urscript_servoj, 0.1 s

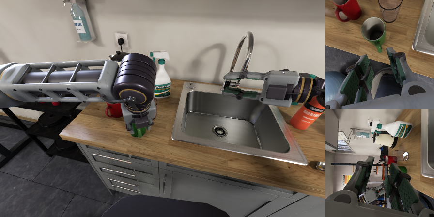R joints 26 80 -17 130 -54 32 64, 510 -157 453, 45 87 -22, -26 -11 -96, 36. L joints 96 45 -81 135 -99 106 112, 419 125 336, 35 17 -92, 43 -90 0, 42. Torso joints 331. Camera 109 8 684, 75 9 -66, 12 -99 0
servoj([0.4594, 1.3957, -0.2943, 2.2705, -0.9436, 0.5598, 1.1127]) # right
rq_move(173) # right
servoj([1.6818, 0.7905, -1.4169, 2.3600, -1.7270, 1.8479, 1.9571]) # left
rq_move(160) # left
set_torso([0.331])

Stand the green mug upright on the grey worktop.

servoj([0.4635, 1.3949, -0.2957, 2.2698, -0.9452, 0.5619, 1.1166]) # right
servoj([1.7964, 0.7699, -1.4060, 2.3368, -1.6006, 1.8609, 1.9673]) # left
set_torso([0.330])
